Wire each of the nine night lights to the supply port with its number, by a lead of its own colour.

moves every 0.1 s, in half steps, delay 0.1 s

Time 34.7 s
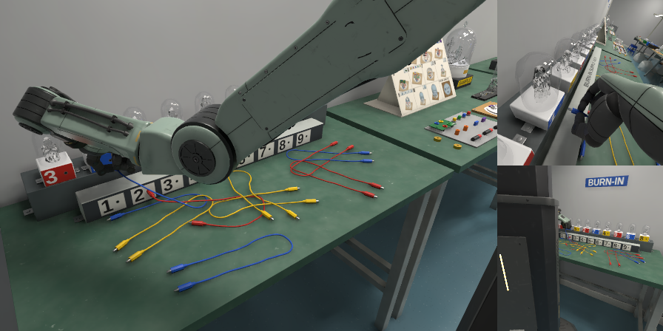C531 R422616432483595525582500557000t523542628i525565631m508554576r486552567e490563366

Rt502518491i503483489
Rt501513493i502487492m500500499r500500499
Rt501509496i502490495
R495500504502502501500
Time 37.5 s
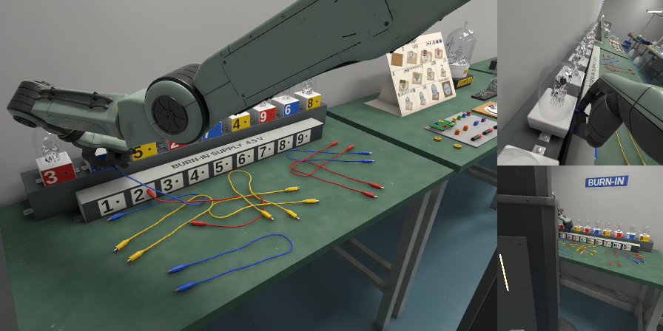C531 R418615438485596525586500551000t520543628i525565631m508554576r486552567e480549372

hold
hold
R494498506
R497498501t505518490i504482488
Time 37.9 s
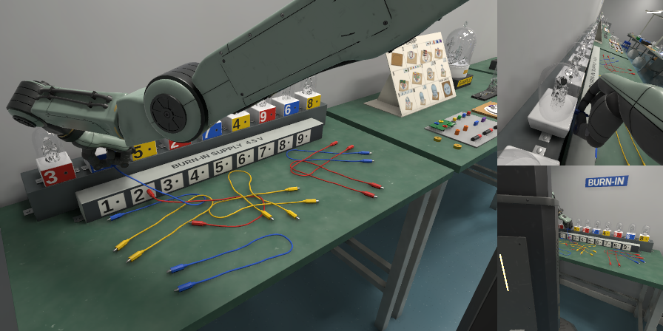C531 R418615438485595525586500551000t519543628i525565631m508554576r486552567e480550372

R499500502t501506497i501493496
Rt499500500i500500501
Rt500499500i500501500
Rt500499500
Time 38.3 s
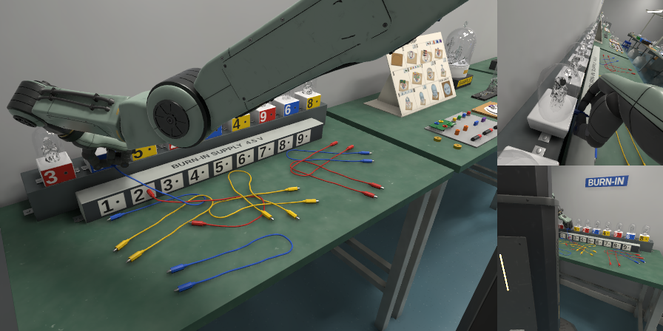C531 R418615438485595526586500551000t519542628i524567632m508554576r486552567e481551372

Rt500499499i500501499
Rt500497500i499502500
Rt501493500i499508499m500499504r500498504
Rt502490502i498513499m500498508r500497507
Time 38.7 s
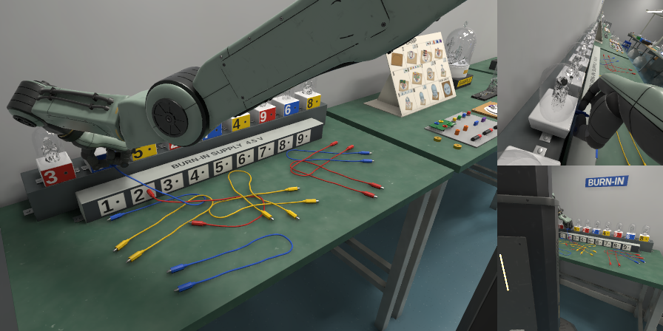C531 R417615438485595525586500551003t519540628i524569632m508554576r487552567e481550372

Rt502494500i499509499m500498509r500497508
Rt502499500i500503500m500500507r500499507
Rt501502500i500499500m500501506r500500505
Rt501502500r500500503
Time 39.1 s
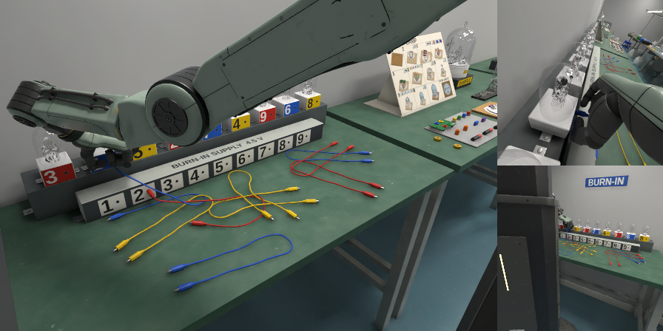C531 R417616438485596525586500551014t522533629i523579631m508552586r487549577e481550372

Ri500499500r500500502
R501498498
R504488493
R510480485
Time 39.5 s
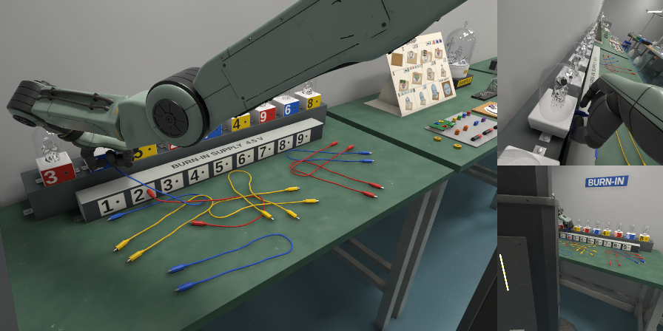C531 R418614437485595525586500551012t522535629i523578631m508553589r487549580e481552371

R518478476
R521478471
R520484472
R517490478
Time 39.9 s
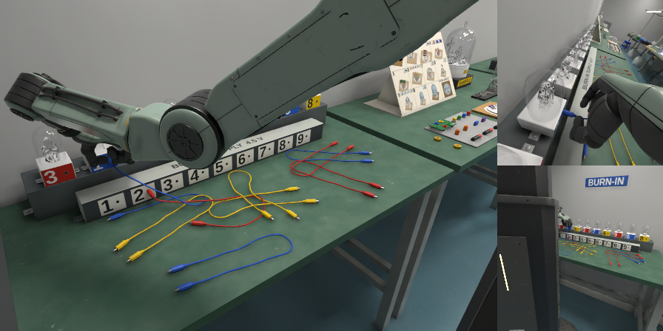C531 R422610432484595525586501551012t522535629i523578631m508553589r487549580e487559367

R509494487
R502498497
hold
hold
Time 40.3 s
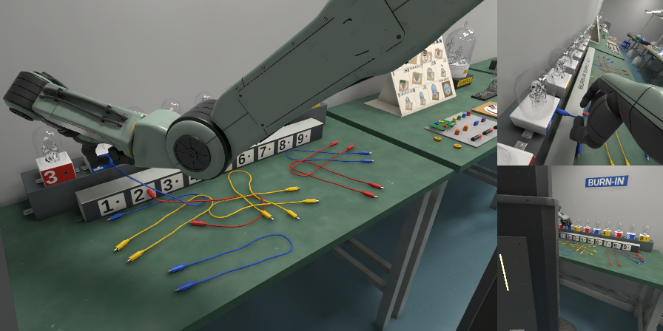C531 R423609430484595525586500551012t522535629i523578631m508553589r487549580e488561366

R501510487507498504500i500498500
R505524470513494509500t500501499i500498499
R506542454513492509500t501509497i502491496m500500498r500500498
R507556445510490506500t500502500i500497500m499500501r500499500
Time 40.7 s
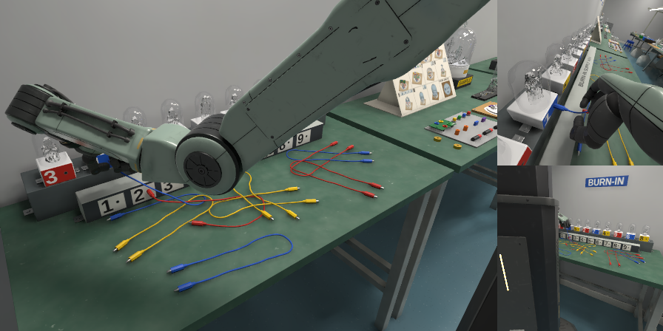C531 R423613426480593531585501553010t522536628i524576630m508553589r487549579e491566363

R506566447499488497500t500502501i500497501r500500501
R503564454486488489500i500498502
R500548467482492488500t499502501i500496501
R500532478485496490500t500503500i501495500
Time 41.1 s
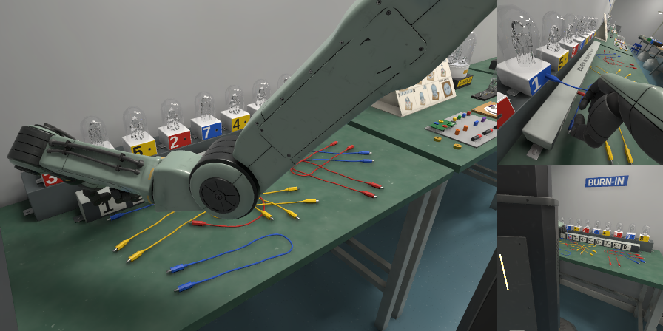C531 R424626415481595526580500560004t523539628i524571631m507553590r487549580e497572357

R499516490492498495500t500504500i501495500
R501504498497498498500t500504500i500495500
Rt500504500i500495500
Rt500504500
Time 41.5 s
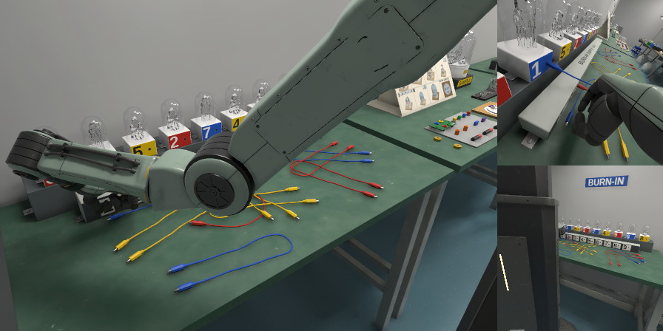C531 R425629413484597520579500562000t522544629i525565631m507553590r487549580e495570357

R499502502t500504500
R491516511t500504500
R484530521t500502498i500497498
R480538523t500503497i501495497m501500496r500500496
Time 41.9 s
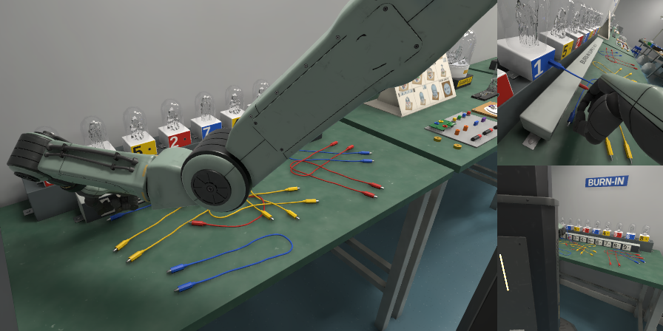C531 R423633415484597520579500562000t522548629i525563631m507553590r487549580e492568359

R485540516t500501499i500497499
R494534506i500498499m500500496r500500496
R502524497m500500496r500500497
R511514486t501505498i501494497r500501498
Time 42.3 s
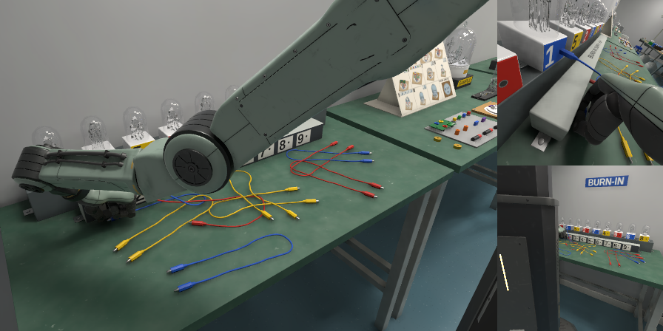C531 R421640417484597520579500562000t523547628i525562631m508553585r487549575e488563360

R516506482t500502499i500497499m500500496r500500497
R517500480t500505497i501495497r500501497
R515498481t502513493i503488492
R509500489t502512494i503489493m500501497r500501498
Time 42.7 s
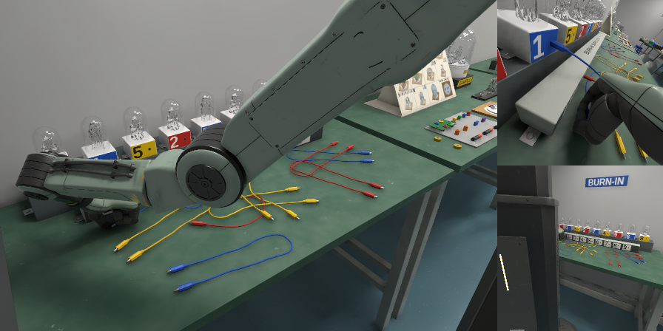C531 R424641413484597520579500562000t522547628i525562630m508553581r487550572e492568358

Rr500501497
Rt502514492i503486491m500501497
Rt503517490i504484489m500500498r500501498
Rt503519489i504482488m500500498
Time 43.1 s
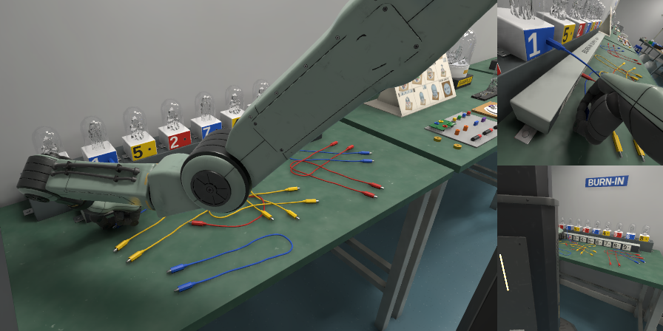C531 R425641412484597520579500562000t522548628i525562630m508554577r486551569e494569357

R500496500t504522486i505479484
R499478502500498500500t504523485i505478483
R499462502500494500500
R506460502502484501500t503516490i503486489m500500502r500499502
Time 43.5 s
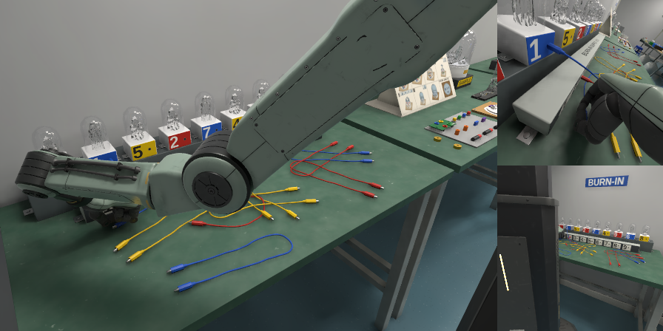C531 R425636413484597520577500563000t522549628i526560630m508554576r486551568e495570357

R515466503503474502500t501505497i500498496m500499507r500498507
R519470503503468502500t500495501i499508501m500497510r500497509
R522474502502462504500t500496501m500499506r500498508
R525480502502456504500t500493501i499508501m500500503r500499505
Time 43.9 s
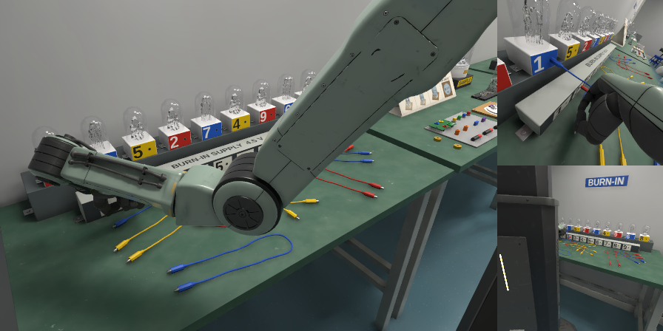C531 R427630413478596517563500578000t522547627i525565630m508552584r487548576e505578355

R528486501502450504500t500497501i499503501m500500503
R532494502504442505500t500496501i499504500m500500503
R536502504503434507500t500498501i500502500m500500503
R536508504502434508500t501496500i500505500
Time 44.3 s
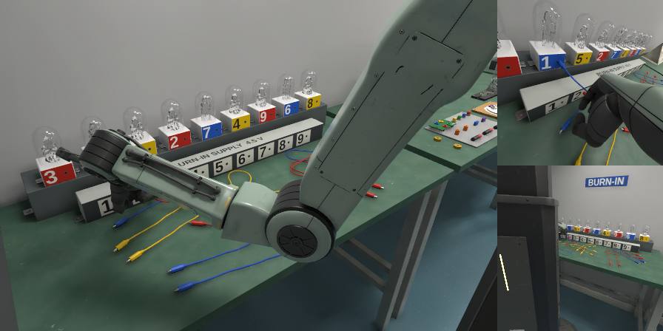C531 R434628413470595508526500596001t522542629i524572631m508552588r487548580e524587351

R533512504502440508500t500499500i500501500m499501501
R525512502501454506500t500496500i499503500
R518510502501468506500t500494500i499505500
R509506501501482503500t500493500i499506499
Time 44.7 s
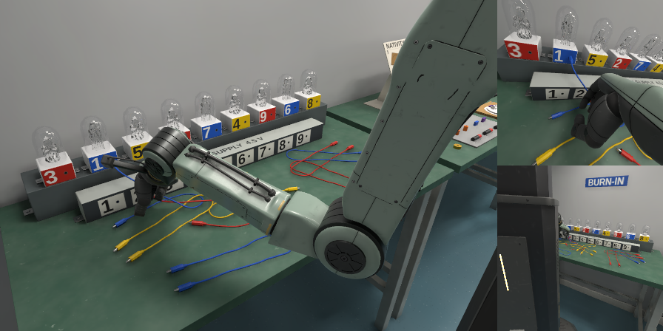C531 R440630413465593494483500599009t522537629i523576631m507553589r487548580e544593348

Rt500496500
Ri500501500
R500502500
hold
hold
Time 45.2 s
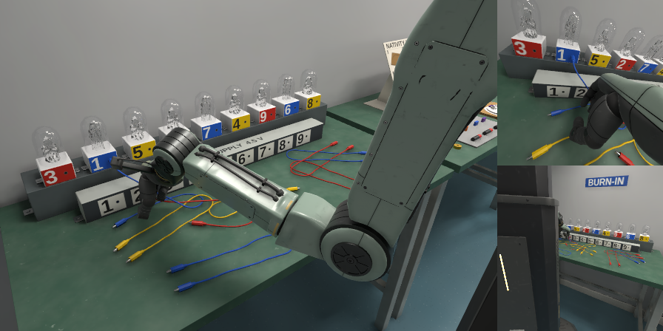C531 R440630413465593493481500598015t522533629i523580631m507553589r487548580e545593347

hold
R500502500
hold
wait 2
R491504499499490502500
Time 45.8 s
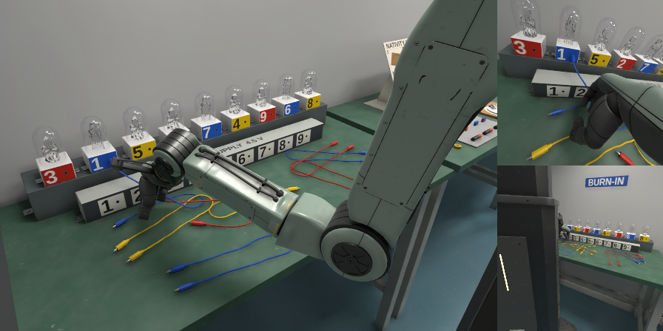C531 R441630413465593493481500598015t522533629i523580631m507553589r487548580e545593347

R479510499499478502500
R469514499500468500500t500501500i500499500
R465516499500464500500
R463516498500462500500t500503499i500497499
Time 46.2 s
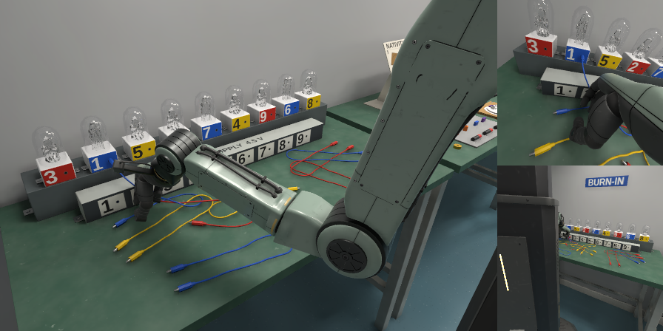C531 R435633412467593487463500593014t522533629i523580631m507553589r487548580e542592350

R465518499500462500500t500501500i500499500
R465526499498466499500
R466538502497472498500i499505501
R471548505i499508501
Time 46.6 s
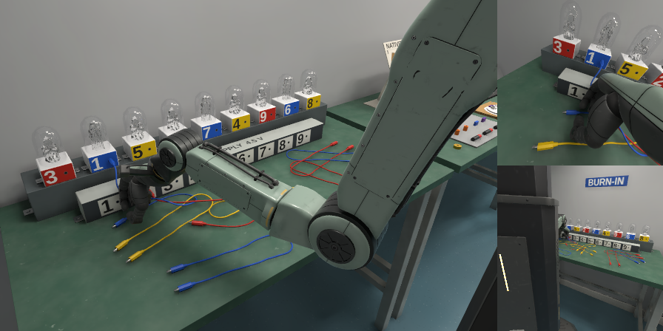C531 R431634411468593482443496582009t522535629i524572629m507553589r487548580e540591352

R475556503489490491500t500501500i499502502
R476556504t500504500i500498502
Rt500505500i500497501
Rt500505500i500496501
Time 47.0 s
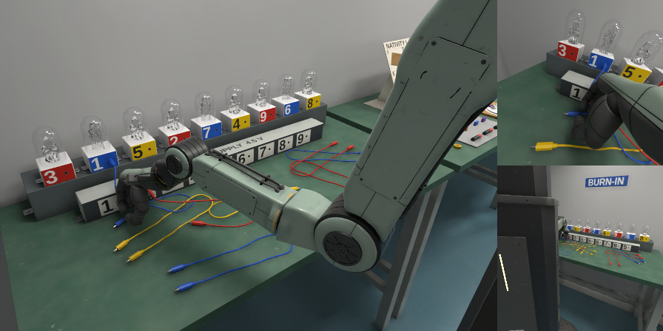C531 R430635412463592486440488580006t522536629i524569630m507553589r487548580e542592352

Rt500504500i500496501
Rt500504500i499500503
Rt500505500i499501503
Rt500506499
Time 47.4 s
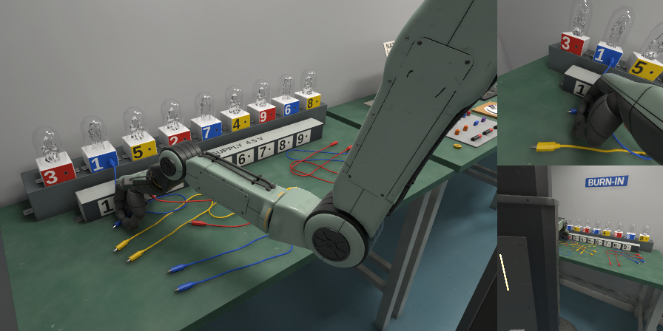C531 R428640411468593481438494578000t522541629i526557628m507553589r487548580e539591353

Rt500507499
Rt501508498
Rt501508498
Rt501508498
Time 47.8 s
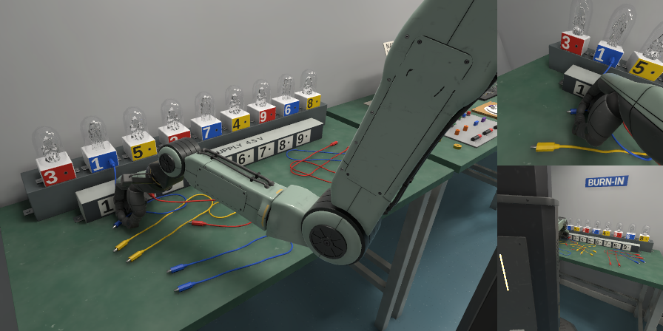C531 R428639412469593480438496578000t522542631i526557629m507553589r487548580e539591354

Ri500502501
Rt501508498
Rt501508498
Rt501509498
R492518502
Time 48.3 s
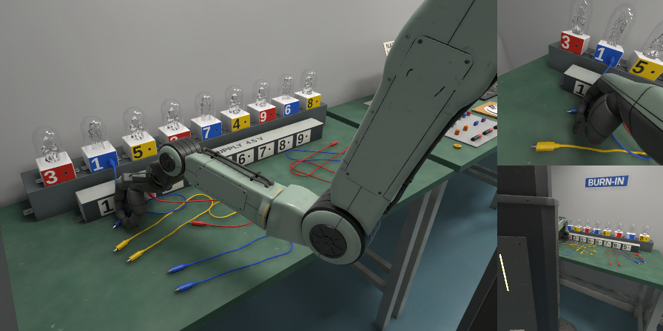C531 R428639411469593479438497578000t521544632i526557629m507553589r487548580e538591354

hold
Rt501509497
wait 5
Rt501507496i500499499
Rt502513492i501493495m501500497r500501497
Rt503520488i502488491m501500496r500500496
Rt504525485i503484488m500500496
Rm500500496r500500497
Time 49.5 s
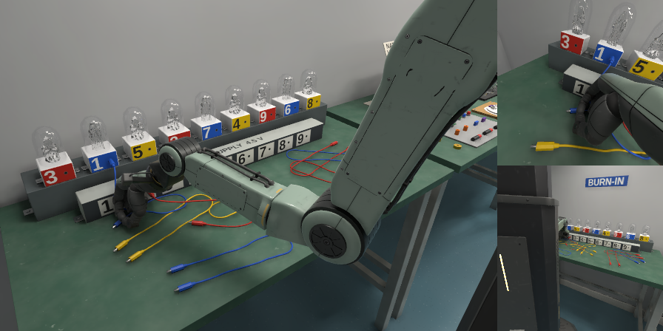C531 R429640412469593479438497578000t522544630i527557629m508553587r487549577e539591354

Ri503484487m500500496r500500497
Rt505523487m500500496r500500497
Rm500500496r500501497
Rm500500496r500501497
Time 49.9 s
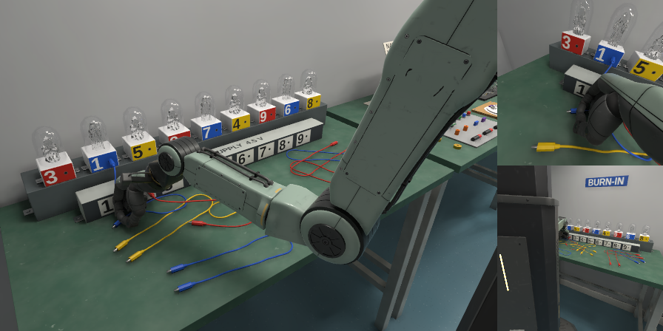C531 R428639411469593479437497578000t521545629i526557629m508553581r487548573e538591354

Rm500500497r500501497
Rm500501497r500501497
R494518501
R499510497t504517491i502491492m500500502r500500502
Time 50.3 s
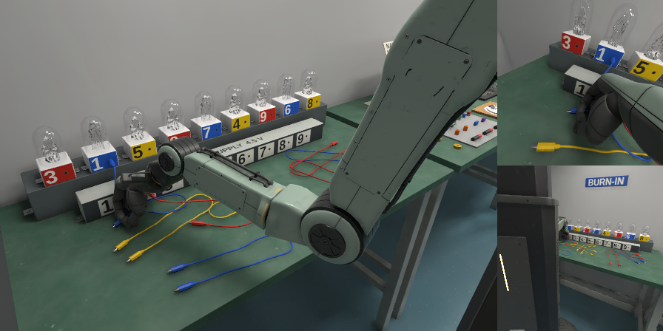C531 R428639411469593479437497578000t521545629i526557629m508553577r487550569e538591354

R505500492t502510496i500499498m500500507r500499506
R513490491494506494500t501500499i498509501m500499512r500499507
R520482499496516495500t501502500i499505502r500499507
R526480507498522496500t502498500i499507502m500500506r500499506
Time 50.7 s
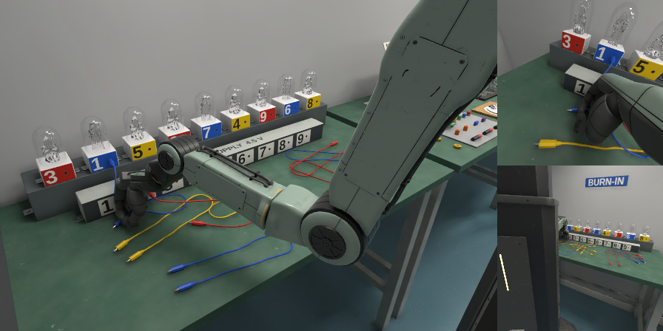C531 R430638410471593478440500580000t521547629i525563630m508553586r487549575e540591353

R528484511498526496500t501499500i500503501
R526486515498528496500t500495500i499505500
R524488515497528498500t500499500i500501500
R520490513497524498500t500496500i499503500
